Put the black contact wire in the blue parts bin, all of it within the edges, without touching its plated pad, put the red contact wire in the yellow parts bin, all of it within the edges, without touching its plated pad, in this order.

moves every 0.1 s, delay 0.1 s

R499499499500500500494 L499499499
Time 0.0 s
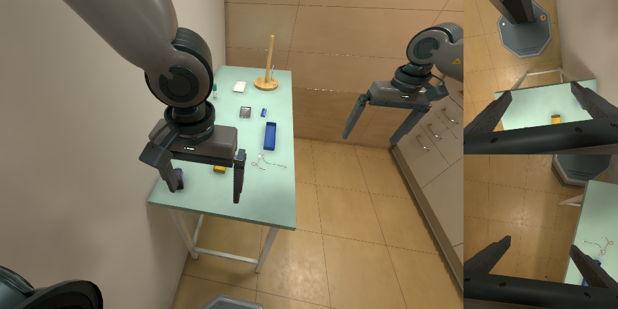C547 R604602358500600500402500519128e644545283 L484591303500600500402500518128e434456291

R495502500500503500500
R490506502500508500491
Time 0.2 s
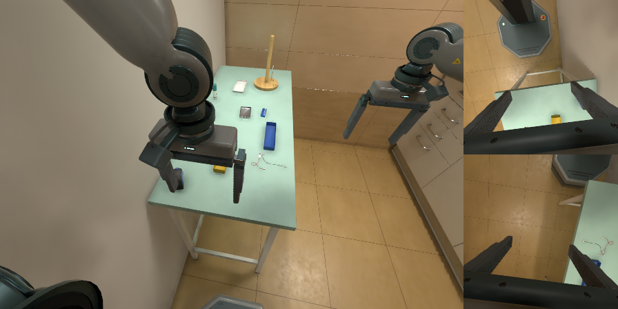C547 R604602358500600500402500519122e644545283 L484591303500600500402500518128e434456291

R484512505500514500500 L498500499
R478517507500519500490 L498500499
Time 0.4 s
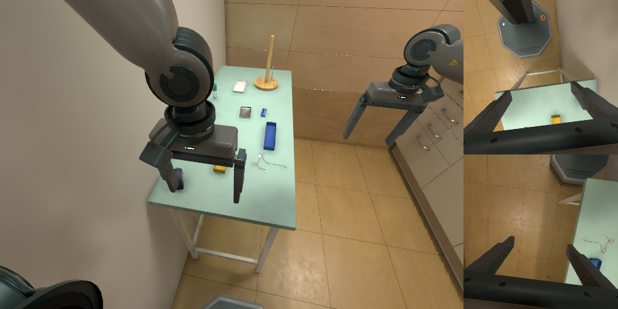C547 R602604359500600500403500525113e643546285 L484591303500600500402500518128e434456291

R475520509500522500500
R472522510500524500490
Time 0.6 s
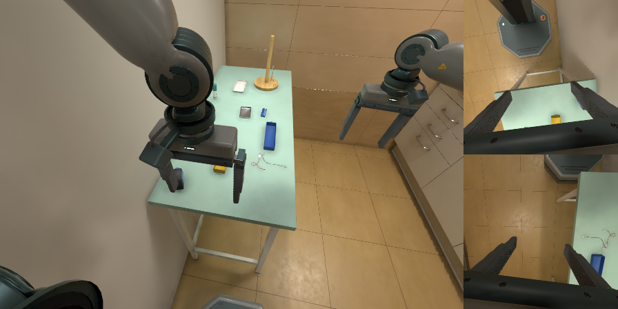C547 R597608361500600500408500539092e641547287 L484591303500600500402500518128e434456291

R472523510500525500500
R472523510500525499490
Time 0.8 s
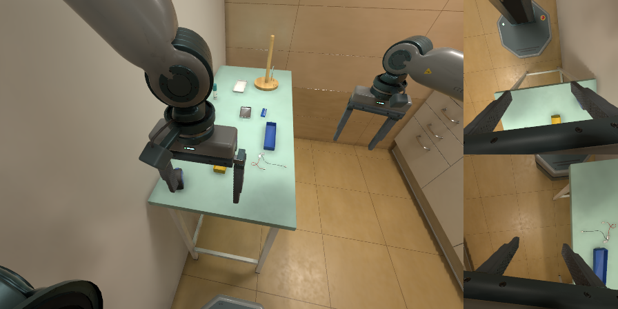C547 R594611362500600500413500549093e639549290 L484591303500600500402500518128e434456291

R472523510501525500500
R471523509500525500490
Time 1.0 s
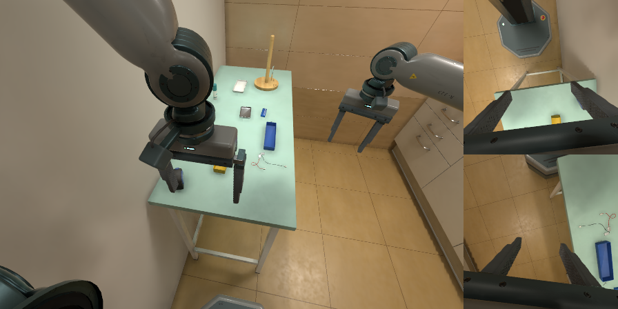C547 R590615364500600500420500560083e636551292 L484591303500600500402500518128e434456291

R472523509500525500500
R472523510500525500491
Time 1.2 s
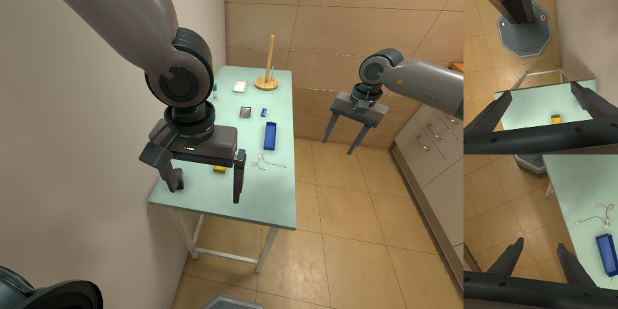C547 R586619365500600499429500571073e634553295 L484591303500600500402500518128e434456291

R472523510501525500500
R472523510501525500490
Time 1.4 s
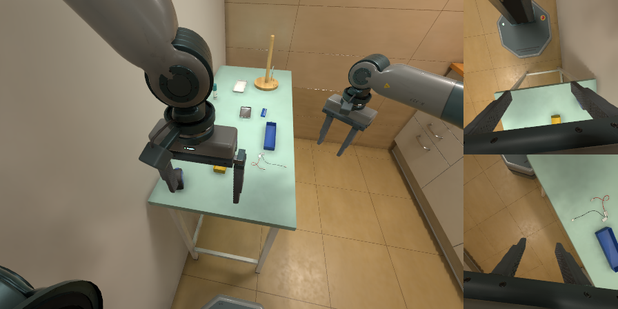C547 R582623367500600499440501580064e631555298 L484591303500600500402500518128e434456291

R472523509501525500500
R472523509500525500490
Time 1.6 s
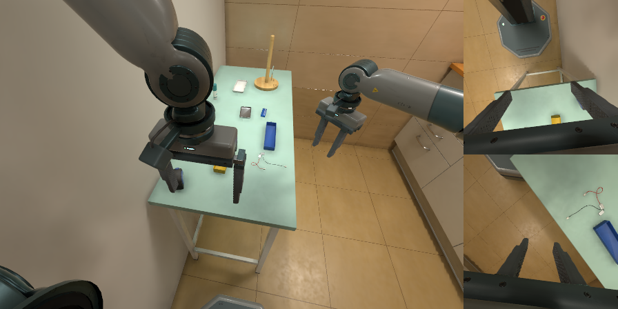C547 R576627369500600500454500589043e628557300 L484591303500600500402500518128e434456291

R472523509500525500500
R472523510500525500491
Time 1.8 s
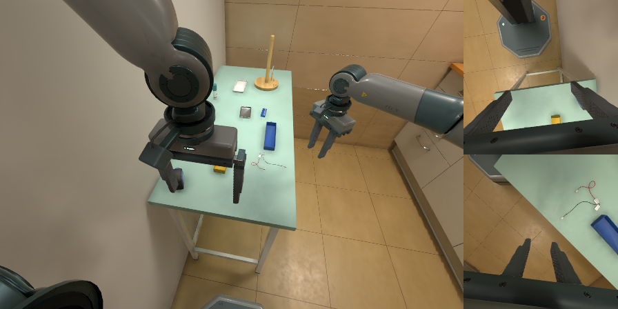C547 R573630370500600499464501593044e625559303 L484591303500600500402500518128e434456291

R472524510501525500500
R472523510501525500491
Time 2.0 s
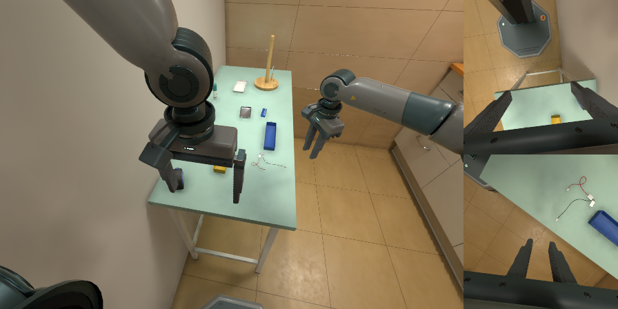C547 R569634372500600499477501597035e621562305 L484591303500600500402500518128e434456291

R472524509501525500500
R473526509500525500496
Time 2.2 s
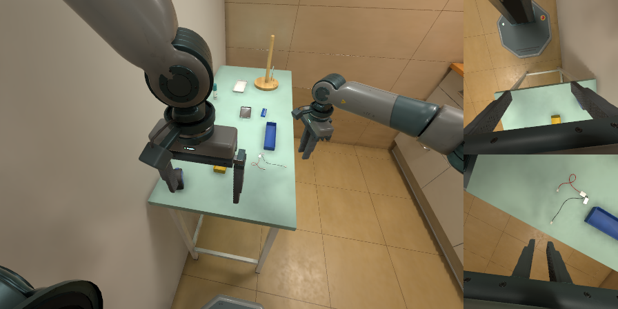C547 R564638373500600499491500600026e618564307 L484591303500600500402500518128e434456291

R475529509500524500500
R477534508500523500500
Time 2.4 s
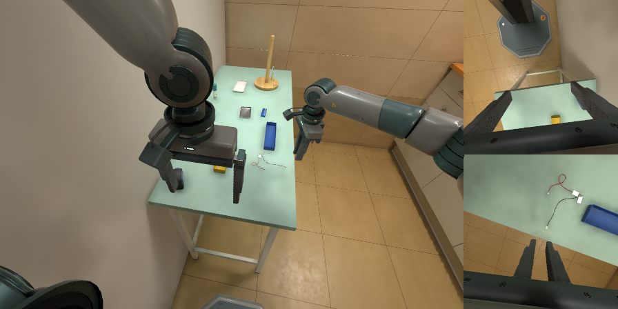C547 R560642375500600499504501600022e614567309 L484591303500600500402500518128e434456291

R481534507501520499500
R486530505501516499500
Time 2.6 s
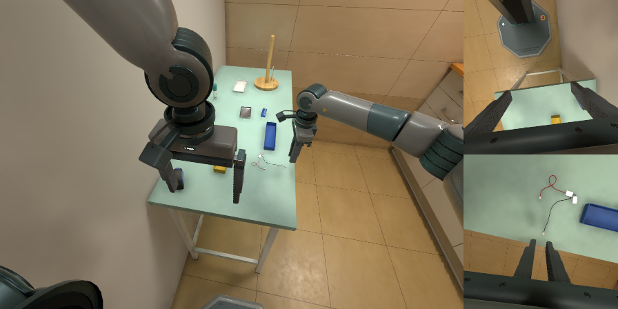C547 R557650377500600499518501598022e610571311 L484591303500600500402500518128e434456291

R491521502501511500500
hold
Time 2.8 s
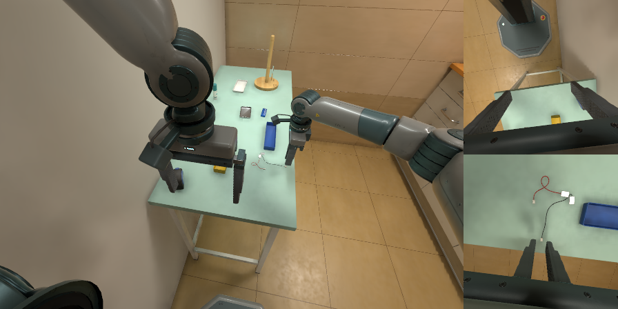C547 R556652377500600499523501597022e608573311 L484591303500600500402500518128e434456291

hold
hold
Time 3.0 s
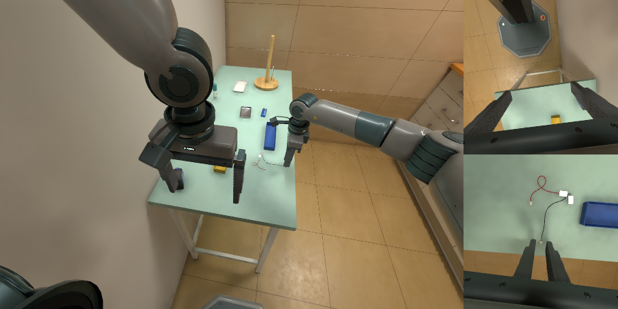C547 R557656381500600500525500597022e610576315 L487593306500600500402500518128e436458294

hold
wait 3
R499498498
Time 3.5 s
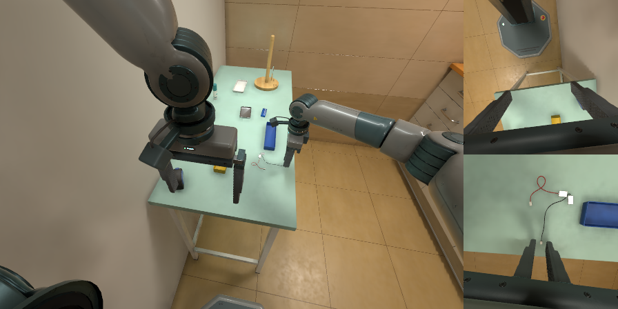C547 R555654377500600500526500597022e608574311 L484591303500600500402500518128e434456291

hold
hold
hold
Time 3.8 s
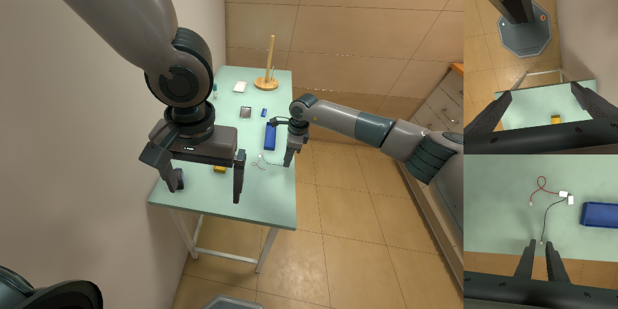C547 R555654377500600500526500597022e608574311 L484591303500600500402500518128e434456291

hold
R500500499500499500500
R500503500500498500500
R501505500500496500500
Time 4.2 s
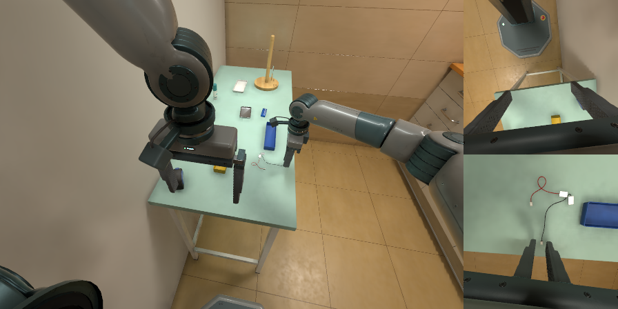C547 R555654377500600500525500597022e608574311 L484591303500600500402500518128e434456291

R501507500500495500500
R501507500
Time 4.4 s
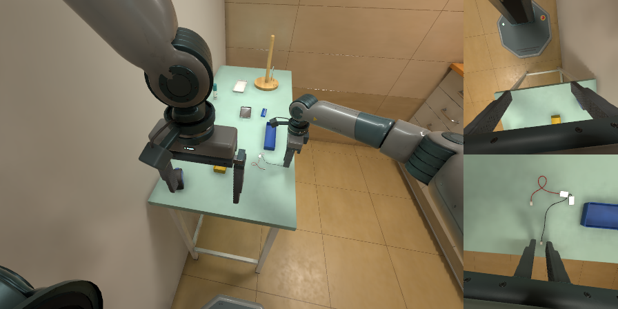C547 R555655377500600500523500597022e608574311 L484591303500600500402500518128e434456291

R500507499500496500500
R500507499
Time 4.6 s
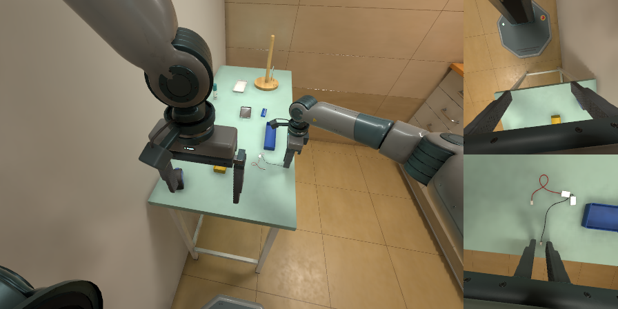C547 R555656377500600500521500598022e607575311 L484591303500600500402500518128e434456291

R500507499
R500507499
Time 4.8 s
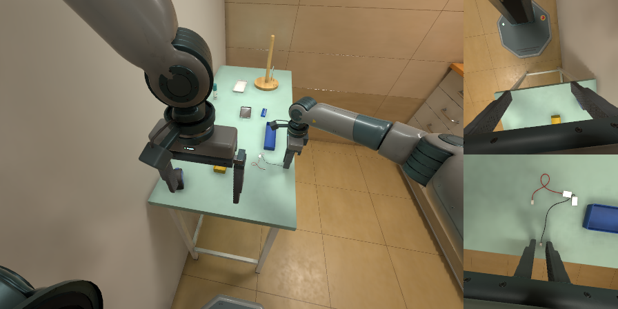C547 R555657377500600500519501598022e607576311 L484591303500600500402500518128e434456291

R500507499
R500507499
